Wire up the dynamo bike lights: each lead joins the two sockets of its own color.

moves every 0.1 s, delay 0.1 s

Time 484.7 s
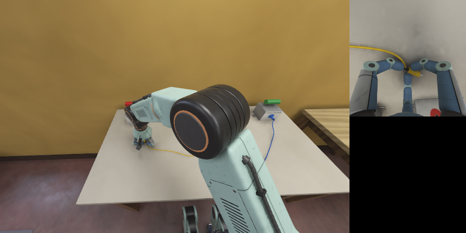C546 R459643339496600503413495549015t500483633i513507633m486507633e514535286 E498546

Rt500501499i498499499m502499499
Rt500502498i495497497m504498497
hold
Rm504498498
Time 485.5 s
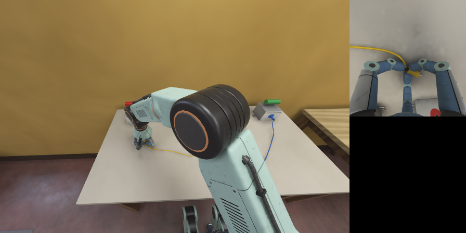C546 R459643339496600503413495549013t500484632i512506633m487506633e514535286 E498546

R501487500
R504480500500504500500
R508475501500508500500
R517475502500514501500
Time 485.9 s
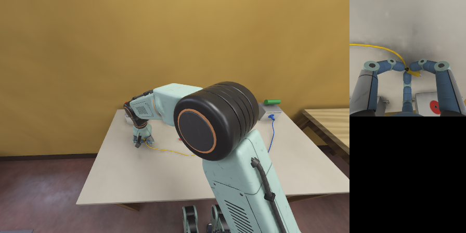C546 R461635340496600503416494554013t500485632i512506633m487506633e517532283 E498546

R527480503501520501500
R534486504501523501500
R537491503500524501500
R540497504501525501500
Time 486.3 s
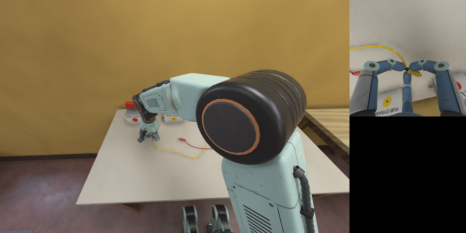C546 R474628341495600506437492578013t500485632i512506633m487506633e526525279 E498546

R541501504501525500500
R539504506501525500500
R537506509501525500500
R532508517501523500500
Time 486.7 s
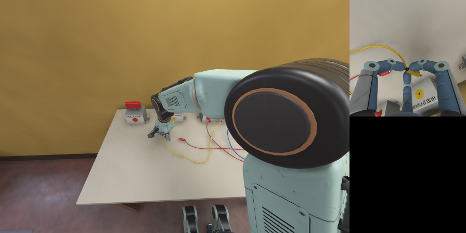C546 R493630345497599510475490596013t500485632i512506633m487506633e534521277 E498546

R525509525501521500500
R515507531501515500500
R507506533501508499500
R502505527
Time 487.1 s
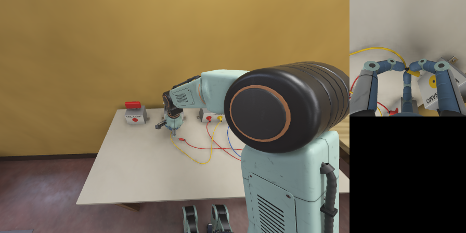C546 R499633356499599511494489599013t500485632i512506633m487506633e534526284 E498546

R499503520500500500500
R499501511
R500500505
hold
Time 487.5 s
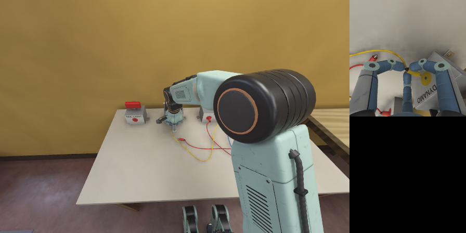C546 R499634362499599511494489599013t500485632i512506633m487506633e533529288 E498546

hold
hold
R500500501
R500500503501500500500
R501500504
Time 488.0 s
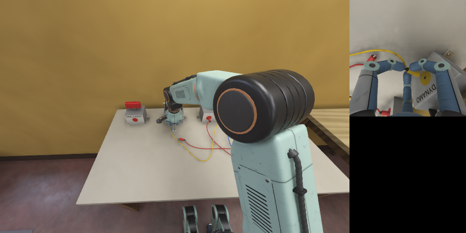C546 R499634363499599511494489599013t500485632i512506633m487506633e533529288 E498546

R501500505501500500500
R500500505501500500500
R500500505501500500500
R500500505
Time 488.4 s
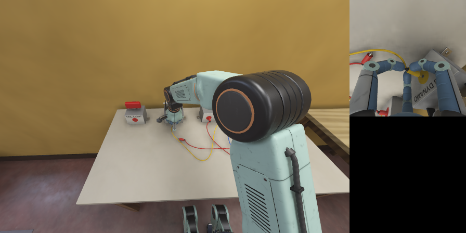C546 R499634365499599513494487599013t500485632i512506633m487506633e533530289 E498546

R500500505
R500500504
hold
hold
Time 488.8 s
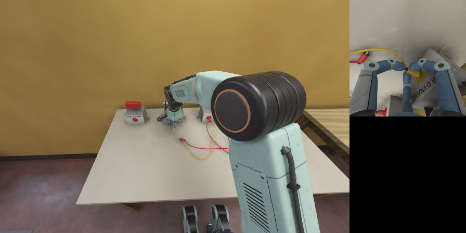C546 R499634366499599513494487599013t500484632i512505633m487505633e532531289 E498546

R500500500
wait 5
R500500500502500500500t500505498i493498496m507498496
R500500500504500500500t500508495i489495492m511495492
R500499500505500500500t500511493i485493489m515493489
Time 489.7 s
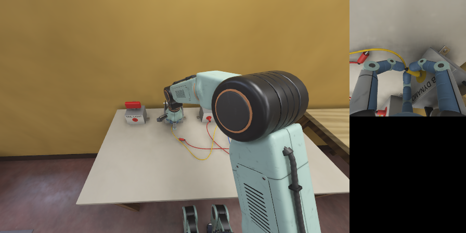C546 R499634366499599516494484599011t500485632i511505632m488505632e533530288 E498546

R500498500505499501500
R500498500504500501500
R500499501t500509495
R500500502
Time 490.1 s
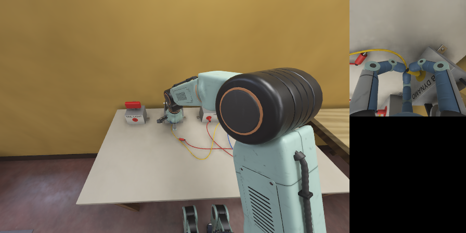C546 R499633366498598521494479598009t500487630i511505632m488505632e533528287 E498546

R500500504m515494489
R500499506
R500499506
R500500507
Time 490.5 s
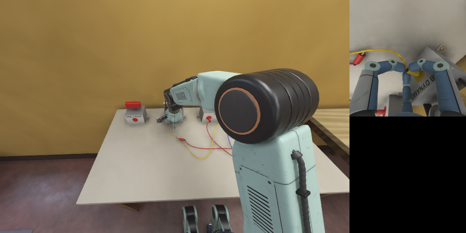C546 R499633367498598521494479598009t500486631i511504632m488504632e533529287 E498546

R500500508
R500499508
R500499508
R500499509
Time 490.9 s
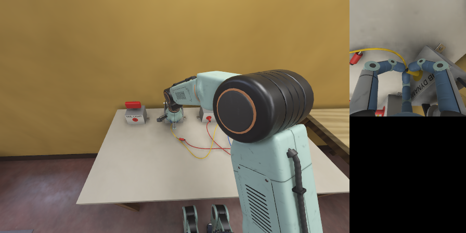C546 R499633369499598521494479598009t500486631i511504632m488502632e533529289 E498546

R500499511500499500500
R500499512
R500499513
R500501502500500500500
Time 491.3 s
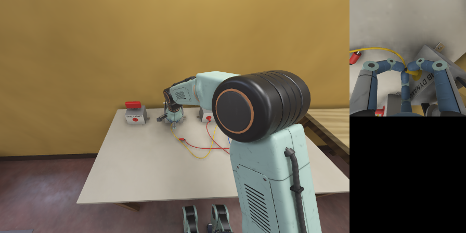C546 R499633370499598522495478597010t500483631i511501632m488499632e532530290 E498546

R500501502499499500500
hold
hold
Ri485495489
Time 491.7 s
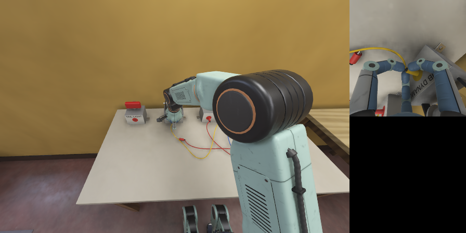C546 R499634369499598521494479598010t500485631i511503632m488501632e533529288 E498546

hold
R500499504i486495489m515497490
R500499503t500509496i488496491m513498492
R501499501500499500500t500508496i489497492m512499493
R501499499t500508497i490497493m511499494
R500499498t500507497m510499494
R500499498i490497494
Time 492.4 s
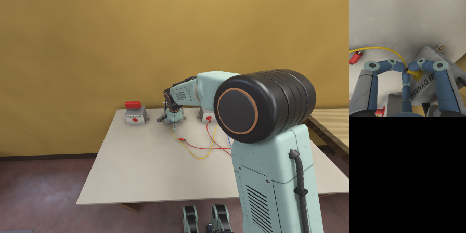C546 R499633368499598521494479597010t500486632i511504633m488503633e533529287 E498546

R500500498
R500500498
R500500498t500505498m510497494
hold
hold
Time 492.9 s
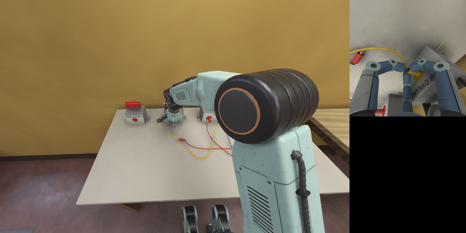C546 R499633367499598521493479597010t500487632i511506634m488505633e533528287 E498546

Ri491495494m509497494
Rt500501499i496497496m505499496
Rt500496500i502501498m499503498
Rt500493501i506503499m495504499
Rt500493501i506503500m495504500
Ri505503500
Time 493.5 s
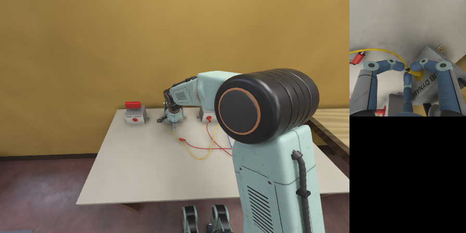C546 R499633367499598521493479598021t500481633i516509633m484509632e533528287 E498546

Rt500499500i502501500
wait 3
R500499499
R500499498
R500498498
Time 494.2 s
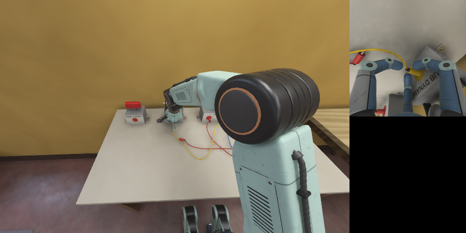C546 R499633367499598521493479598025t500480633i518510633m482510633e533528286 E498546

R500499499
hold
hold
R501491497t500498500i502501500m499501500
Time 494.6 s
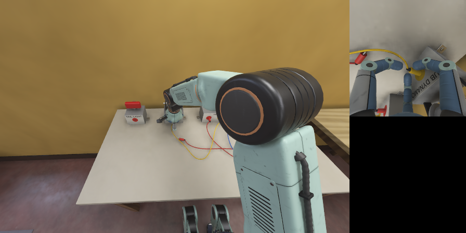C546 R499633366499598521493479598025t500480633i518510633m482510633e533528286 E498546

R502482492t500496500i503502500m497502500
R508480480500499500500
R515485470499496500500
R517494469498485500500
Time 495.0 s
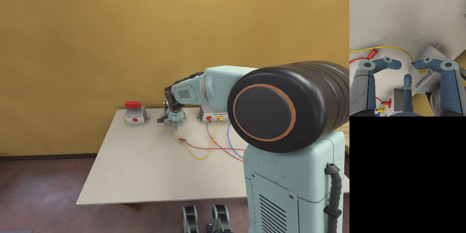C546 R503626358498598521491479597031t500476633i520512633m480512633e537521278 E498546

R515504476497474499500
R511508483496468498500
R509508487495465498500
R507507489496465498500
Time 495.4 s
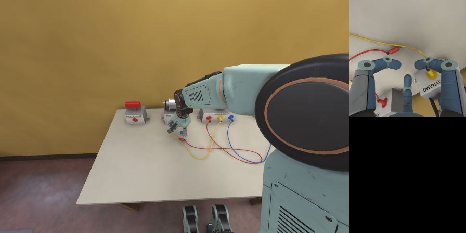C546 R508628349492599513449484584032t500476633i521512633m479512633e541518275 E498546

R506507491496465497500
R505507492497465497500
R504507493498466497500
R504507494498470497500
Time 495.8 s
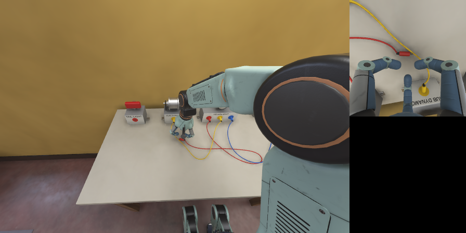C546 R510631345492600505413490548032t500476633i521512633m479512633e541519276 E498546

R503507495499475497500
R502508496499482497500
R502509497499490498500
R501507499500496499500
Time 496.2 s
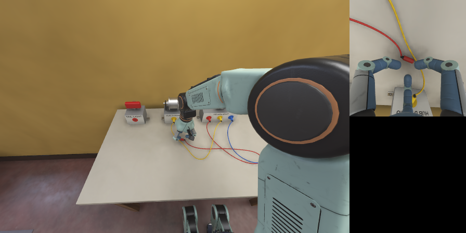C546 R511635343495600501403495522032t500476633i521512633m479512633e540521279 E498546

R500504500
hold
hold
hold
R505503498500499500500
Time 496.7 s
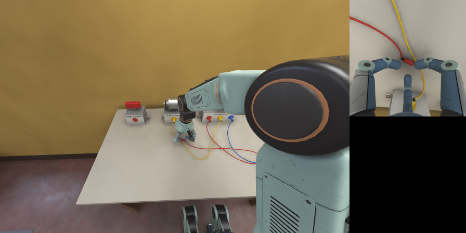C546 R511636343495600501402495522032t500476633i521512633m479512633e540521279 E498546

R510505497500498500500
R512506498
R510507500
R508508500
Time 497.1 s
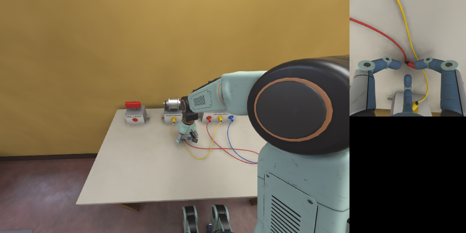C546 R515638343495600501402495520032t500476633i521512633m479512633e541521279 E498546

R507508499
R505507499
R503507499
R501506500
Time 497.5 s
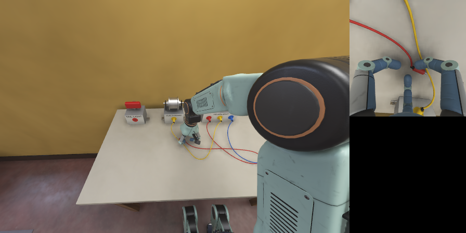C546 R518641342495600501402495520032t500476633i521512633m479512633e542522280 E498546

R499504500
R498502500
R497502500
R495501500
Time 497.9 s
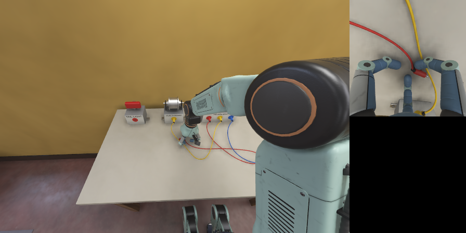C546 R517643342495600501402495520032t500476633i521512633m479512633e541522281 E498546

R494500500
R494500500
R493500500
R493500500
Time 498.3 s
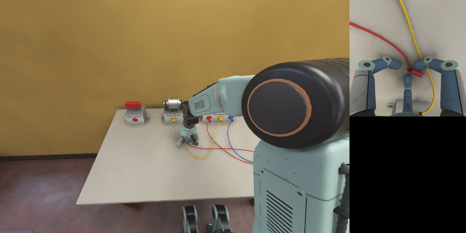C546 R515643342495600501402495520032t500476633i521512633m479512633e540523281 E498546

R494501500
hold
hold
hold
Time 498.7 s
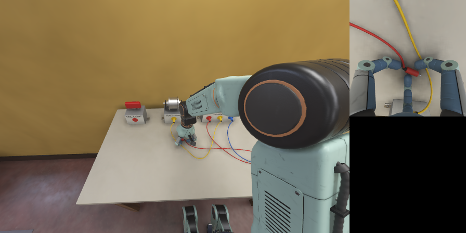C546 R513643342495600501402495520032t500476632i521512633m479512633e540523282 E498546

R500500500t500506500i491495500m509494500
hold
Rt500505500i495497500m505497499
Rt500503500i496498499m504498499
Rt500503500i498499500m501500500
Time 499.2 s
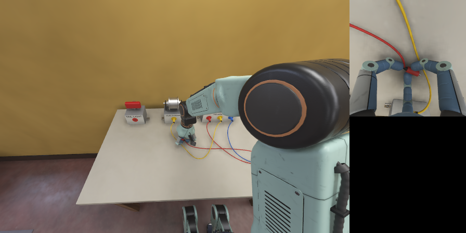C546 R513643342495600501402495520017t500482633i514508633m486508633e540523282 E498546

Rt500504500i499500500
Rt500500499i499499499m502499499
Rt500502498i496497497m505497497
hold
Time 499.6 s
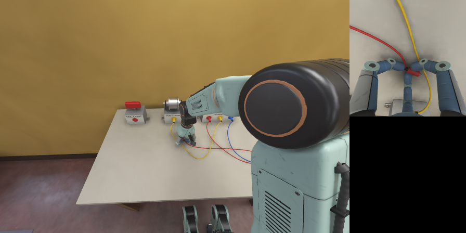C546 R513643342495600501402495520015t500483633i513507633m487508633e540523282 E498546

Rt500502499i496498498
hold
hold
R500494500
R500488500
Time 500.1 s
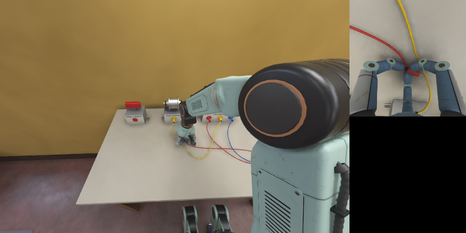C546 R513643342495600501402495520014t500484632i512506632m487507633e540522281 E498546

R498479500500501500500
R493473500500504501500
R483474499500510501500
R472478499500516501500
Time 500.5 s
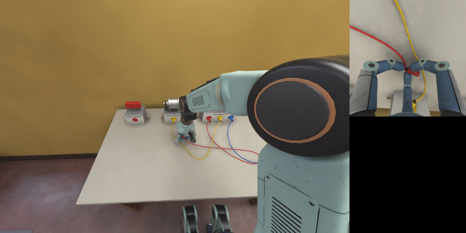C546 R511633342494600502403494525014t500484632i512506632m487507633e540519276 E498546

R463486499500519501500
R459492499500521501500
R457497499500522501500
R457499499500522501500
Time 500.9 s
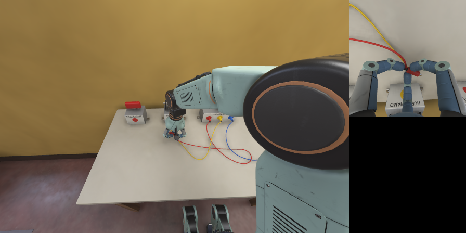C546 R495628342494600504415493551014t500484632i512506632m487507633e535520276 E498546

R457500499500522501500
R457501499500522501500
R456502499501522501500
R457503499501522501500
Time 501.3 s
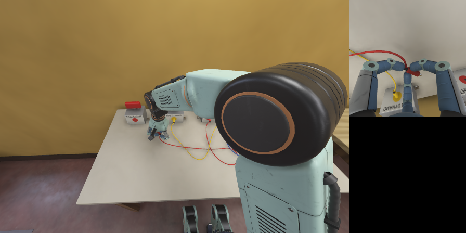C546 R476628342495600506436492576014t500484632i512506632m487507633e526525279 E498546

R457504499501522501500
R457505499501523501500
R457505502501522501500
R458505506501522501500
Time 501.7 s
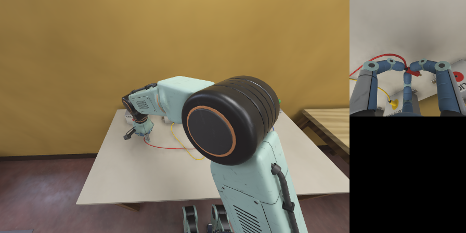C546 R457629342497600509465491593014t500484632i512506632m487507633e514532282 E498546

R462506514501521501500
R467507521501518501500
R477507528501512501500
R486506531501506500500
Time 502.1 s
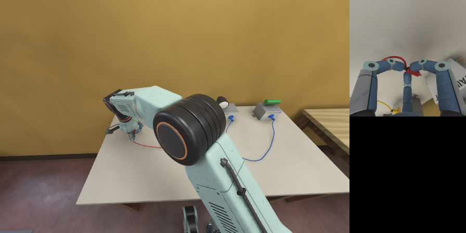C546 R442632349499599510493490599014t500484632i512506632m487507633e503546288 E498546

R494504527
R498502519
R500501511
R500501505
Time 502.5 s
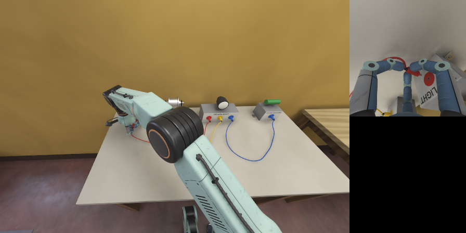C546 R439633359500599511496489599014t500484632i512506632m487507633e500555292 E498546

hold
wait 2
R500500501
R501500503501500501500
R501500505501501501500
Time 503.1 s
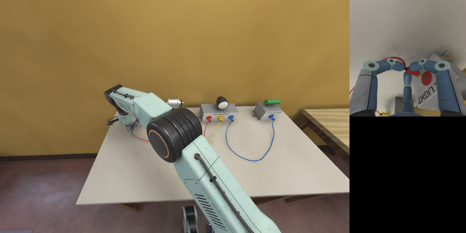C546 R439634360499599511496489599014t500484632i512506632m487507633e500555293 E498546

R500500505501501500500
R500501505501501500500
R500501504
R501500505501500500500
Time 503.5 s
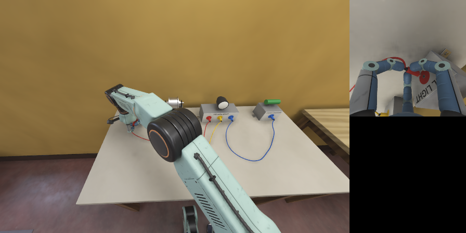C546 R440634362499599513497487599014t500484632i512506632m487507633e500556293 E498546

R500500505
R500500505501500500500
R500500505
R500500504
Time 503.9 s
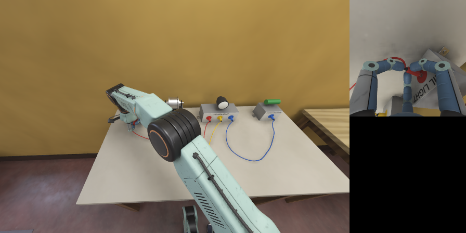C546 R440634364499599514497486599014t500483632i512506632m487506633e500558294 E498546

hold
R500500500m504499498
hold
hold
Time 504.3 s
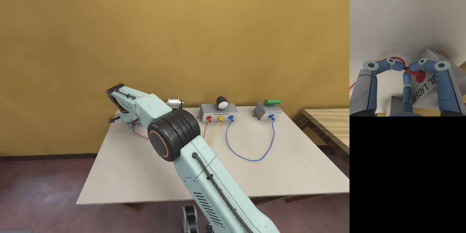C546 R440634365499599514497486599014t500483633i512506632m487506633e500558294 E498546

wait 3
Rt500504498i495498497m505498497
R500499500503500500500t500507496i491496494m510496494
R500498500506500500500t500511494i486493490m515493490
R500497500507500500500t500511493i486493489m515493489
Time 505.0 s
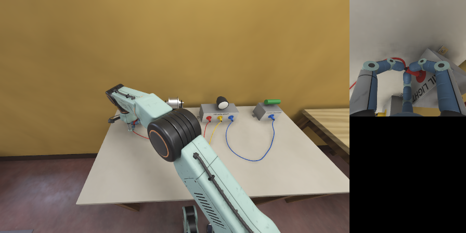C546 R440633365499598518497482598012t500485632i512505632m488506633e500555293 E498546

R500498500505500500500i485493489
Rt500509495m515493489
R500500502
R500500503
